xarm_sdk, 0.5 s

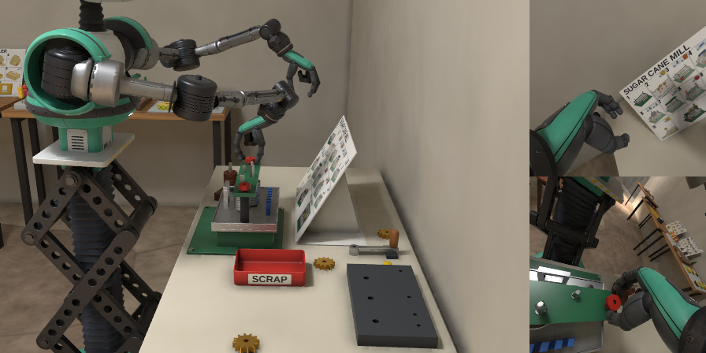R 409 125 184, -1 1 -100, -91 42 1, 39, tips 15 20 124, 24 74 125, 6 74 125, -10 40 66, -22 39 59. L 561 350 336, 0 0 -100, -100 1 0, 38, tips 16 -20 124, 24 -73 126, 6 -73 125, -10 -40 66, -22 -40 59. Base. Camera 538 -1520 692, -5 94 -33, 100 5 0
right.set_servo_cartesian([409.2, 124.8, 183.8, 179.2, 0.2, -115.0])
right.set_gripper_position(344)
right.move_thumb(14.9, 19.8, 124.2)
right.move_index(23.5, 73.6, 125.4)
right.move_middle(5.9, 73.7, 125.1)
right.move_ring(-9.8, 40.3, 65.9)
right.move_little(-21.7, 39.1, 59.4)
left.set_servo_cartesian([561.1, 349.6, 335.6, 179.8, -0.1, -90.8])
left.set_gripper_position(335)
left.move_thumb(15.6, -20.1, 124.2)
left.move_index(23.6, -73.1, 125.5)
left.move_middle(6.2, -72.8, 124.9)
left.move_ring(-9.7, -39.9, 66.0)
left.move_little(-21.6, -39.5, 59.1)
base.move(0.0, 0.0, 0.0)

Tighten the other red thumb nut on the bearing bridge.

right.set_servo_cartesian([409.1, 123.8, 184.3, 179.8, -0.2, -112.2])
right.set_gripper_position(343)
right.move_thumb(14.7, 20.3, 124.1)
right.move_index(23.6, 73.8, 125.3)
right.move_middle(6.8, 73.8, 124.7)
right.move_ring(-9.9, 40.5, 65.2)
right.move_little(-21.4, 39.5, 59.2)
left.set_servo_cartesian([560.8, 349.7, 335.9, 179.8, -0.1, -90.8])
left.move_thumb(15.5, -20.2, 124.2)
left.move_ring(-9.7, -39.8, 66.0)
left.move_little(-21.4, -39.5, 59.1)
base.move(0.0, 0.1, 0.0)
